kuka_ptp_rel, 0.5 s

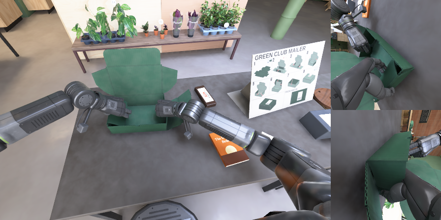R joints 39 34 -55 97 33 -37 -48, 557 -95 31, 76 -11 -63, 10 99 -5, 0, tips 16 37 124, 20 49 125, 5 49 125, -10 43 55, -22 42 51. L joints 70 40 -81 93 73 -52 -57, 537 128 63, 50 18 -85, 12 95 27, 57, tips 17 -15 124, 21 -90 124, 5 -84 125, -10 -42 59, -22 -41 53. Torso joints 290. Base. Head -10 48. Camera 85 -15 596, 63 -12 -77, -17 -98 1

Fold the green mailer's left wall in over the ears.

R: PTP_REL {A1 -0.11, A2 0.09, A3 0.07, A4 0.17, A5 -0.07, A6 0.00, A7 0.05}
L: PTP_REL {A1 -0.64, A2 0.53, A3 1.55, A4 -1.43, A5 5.15, A6 0.87, A7 -2.98}
L: GRIP(37.0)
L: SET_thumb({thumb_x 0.5, thumb_y -7.2, thumb_z -2.5})
L: SET_index({index_x 0.4, index_y 4.4, index_z -0.7})
L: SET_middle({middle_x 0.1, middle_y 2.9, middle_z -1.0})
L: SET_little({little_x -0.3, little_y 0.0, little_z -1.1})
